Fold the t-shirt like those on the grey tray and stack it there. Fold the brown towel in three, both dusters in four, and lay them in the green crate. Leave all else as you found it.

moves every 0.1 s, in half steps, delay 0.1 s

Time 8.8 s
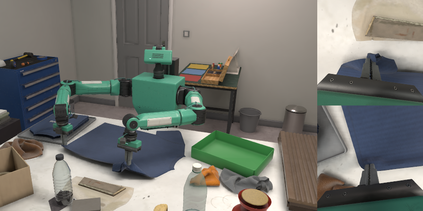C521 R365709638499600497589500454002e348651732 L466698568492599486411500545003e557648615

R511484518493500504500 L518470537
R509488513495500503500 L514480529498500501500
R505492510496500501500 L513488519
R503496505498500501500 L507492511
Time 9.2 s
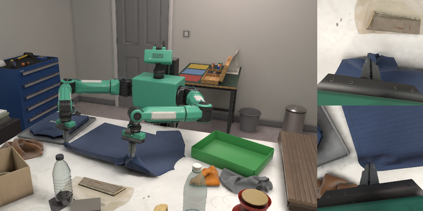C521 R367706641496600492589500454002e346651737 L470693575491598483411500545003e563646615

R503498503
hold
hold
hold
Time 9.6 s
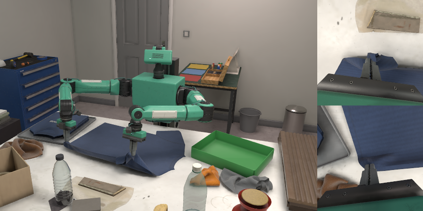C521 R367706641495599491589500454002e346651737 L470692576491598483411500545003e563645615

hold
hold
hold
hold
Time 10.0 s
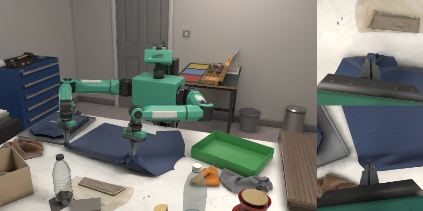C521 R367706641495599491589500454002e346651737 L470692576491598483411500545003e563645615

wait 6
R503496503 L505494506
R503494505498500501500 L509486511498500501500
R504492507495500503500 L511480518
R507490512495500503500 L514476523
R508488515495500503500 L517472528498500501500
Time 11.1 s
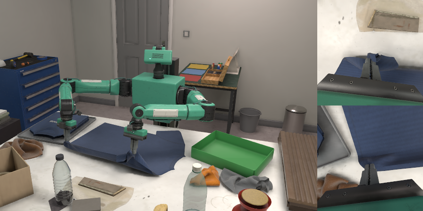C521 R367705642494599489589500454002e346650740 L472689579491598482411500545003e567644616

R508490515493500502500 L520470531
R509490517493500504500 L521470535498500501500
R509490519493500504500 L521474540498500501500
R510490522491500503500 L525478543496500501500
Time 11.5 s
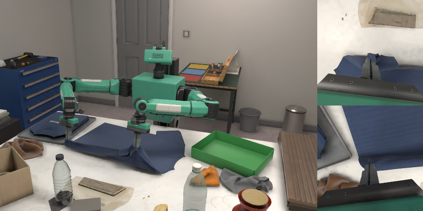C521 R369704646492598484589500454002e345650745 L475683586489597480411500545003e573641617

R510492522490500505500 L527484543
R510496522492500506500 L527490543498500501500
R510498522492500506500 L526496545497500503500
R511498524490500505500 L525502547495500503500
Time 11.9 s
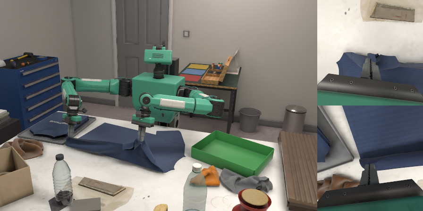C521 R371703650488597477589500454002e344651751 L481680595488597477411500545003e580640618

R515500527490500505500 L529506550495500503500e531496509
R515502527490500505500 L529510550495500503500
R515504527490500505500e497502530 L529514550495500503500
R515506525491500503500e497500530 L527518548495500503500
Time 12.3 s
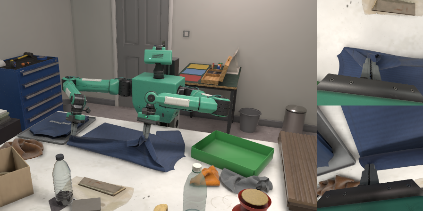C521 R373703656484594469589500454002e343652759 L487682606486595473411500545003e588640620

R514506523491500503500 L526520545495500503500
R512508522490500505500 L525524543495500503500
R511508520492500506500 L521526542495500503500
R511510518492500506500 L521530542495500503500
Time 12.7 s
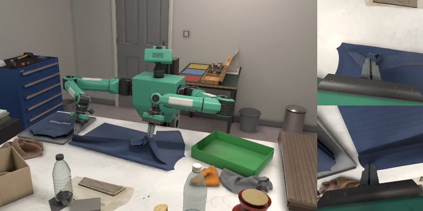C521 R376705661481591462589500454002e343654765 L492687616484594468411500545003e593642622

R511512518490500505500 L520536539495500503500
R509512517491500503500 L518538537495500503500
R508514515491500503500 L517540534495500503500
R509514513490500505500 L514542529495500503500
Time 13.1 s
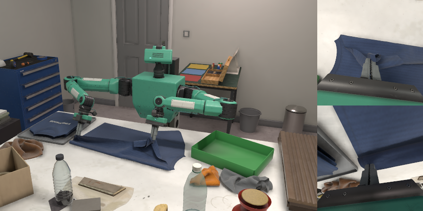C521 R378708664478587456589500454002e343656770 L496696624482592465411500545003e596646622

R507514512492500506500 L511542524496500501500
R507512511493500504500 L510540522496500501500
R508512509493500502500 L508538521495500503500
R506514508495500503500 L509538519
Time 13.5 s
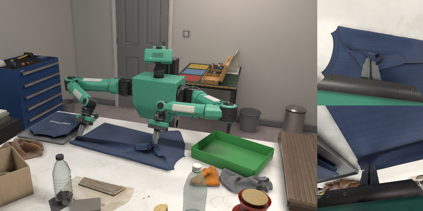C521 R379712667475583451589500454002e344657773 L498705629481590461411500545003e597651622

R506512508495500503500 L508536515498500501500
R505510506495500503500 L507532512498500501500
R505510506495500503500 L505530512498500501500
R503510505495500503500 L504526507498500501500
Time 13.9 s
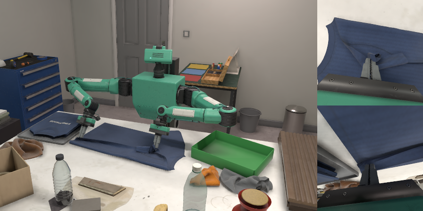C521 R380715668473581448589500454002e344659774 L499713632479589460411500545003e597656622

R503508505495500503500 L503522505
R503504503 L503516503
R502502501 L501512502498500501500
L501506502
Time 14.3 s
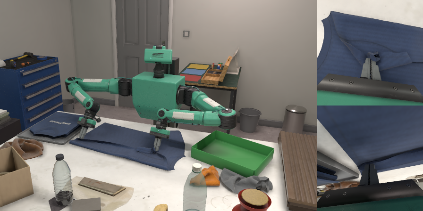C521 R380716668472579446589500454002e344659775 L499718633479588458411500545003e597659622

hold
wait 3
R500500500
hold
R501500502499500502500
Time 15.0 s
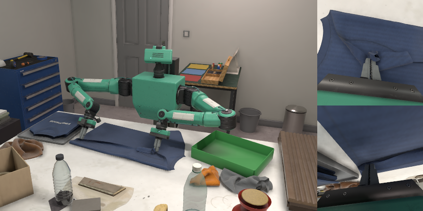C521 R380717668472579445589500454002e344659775 L499718633478588458411500545003e597659622

hold
hold
R500498500
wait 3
R501496498 L499494496
R499494496 L497486489498500499500
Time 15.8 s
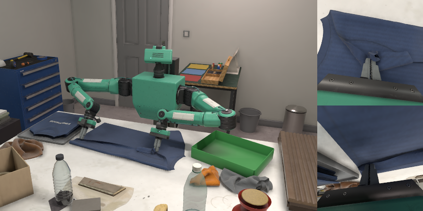C521 R380717668472579445589500454002e344659774 L499718633478588458411500545003e597659622

R498490493 L493478481498500501500
R495488490 L490470478495500503500
R493488488 L489462474493500502500
R493486488 L486458469493500504500
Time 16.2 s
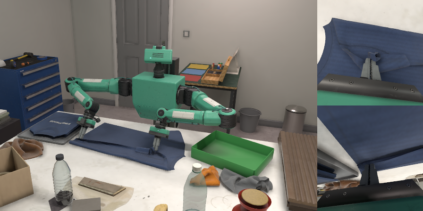C521 R379715666472579445589500454002e344659773 L497713629478587456411500545003e596656622

R493484488 L485454466494500505500
R492482485 L485452466493500504500
R491480483 L485452466493500504500
R493480483498500499500 L486450469493500504500
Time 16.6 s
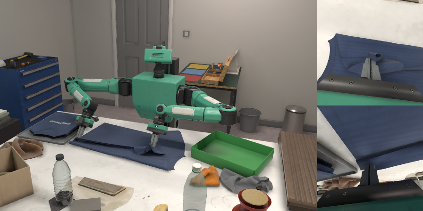C521 R377712663472579445589500454002e343658771 L494703621475584451411500545003e596651622

R493478483498500501500 L486444469493500502500
R491476483 L486440471493500504500
R491474483498500501500 L488440471493500504500e495468503
R493474483 L488438469493500504500e495470503
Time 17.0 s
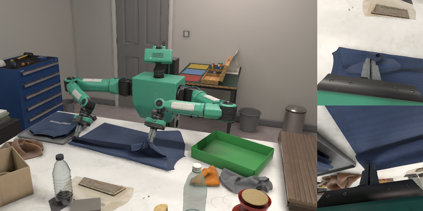C521 R375707659471578445589500454002e343657769 L490691614473581447411500545003e595645622

R491476483 L486440469493500504500
R491478483498500501500 L486448469495500503500
R491480481 L486454469493500502500
R491484483 L484462468493500504500
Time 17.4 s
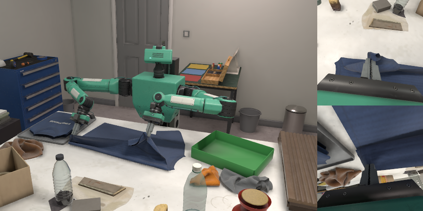C521 R372702654471577443589500454002e343656767 L486677606471577443411500545003e594641622

R493490483 L483478466493500504500
R493494483498500501500 L484490464493500504500
R491500483 L483500459
R493504483 L481510459495500503500
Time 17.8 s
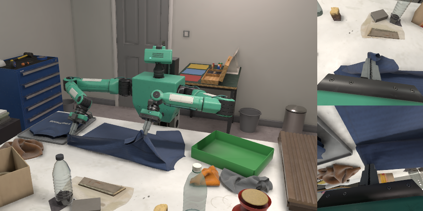C521 R370701650471576443589500454002e343656764 L482675597469574440411500545003e591641621

R494506484 L480518461495500503500
R494508486 L484522464495500503500
R495506490 L488520471495500503500
R497506495 L493516481
